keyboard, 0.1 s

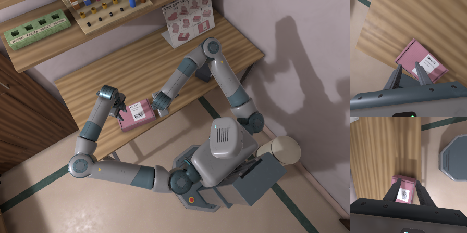R -85 1023 480, -13 94 32, 37 34 -86, 51. L -300 1055 443, 1 100 0, 28 0 96, 46. Base. Camera 1205, 1 92 38, 100 -1 0

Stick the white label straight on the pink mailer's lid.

L> a17 r4 s5 z5
